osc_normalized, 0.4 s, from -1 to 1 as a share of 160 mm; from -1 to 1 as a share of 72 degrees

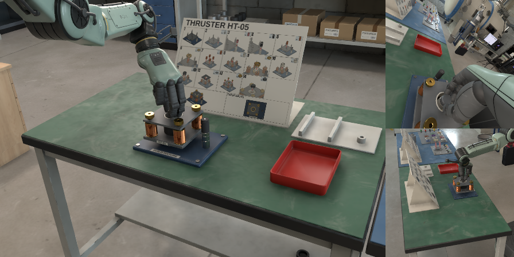R 603 155 108, 1 -1 -100, -29 -96 1, 17, tips 17 39 148, 30 78 150, 7 72 149, -13 51 67. Base. Camera -23 -589 565, 61 64 -47, 71 -71 -5

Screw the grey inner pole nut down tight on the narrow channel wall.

[0.004, 0.001, 0.003, 0.003, 0.000, -0.157, 0.97, -0.053, 0.052, -0.025, 0.004, -0.002, -0.001, 0.000, -0.053, -0.024, 0.000, 0.000, 0.000, 0.000, 0.000, 0.000]
